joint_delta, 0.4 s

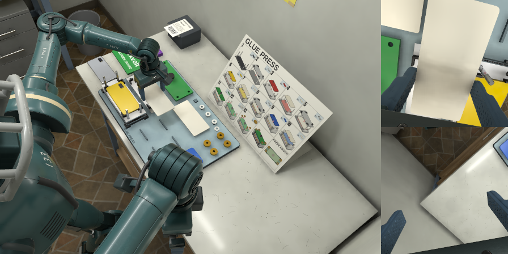R joints 147 22 -115 84 -39 98 -127, 404 -102 437, 0 0 -100, 0 100 0, 110. L joints 39 94 -45 109 -89 83 -44, 349 474 116, 1 0 -100, -87 -49 -1, 73. Torso joints 389. Base. Camera 393 -297 1054, 7 54 -84, 100 -8 4

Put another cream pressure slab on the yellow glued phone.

R499500499502499498501500 L546744356595621372372494 T501 B500500500
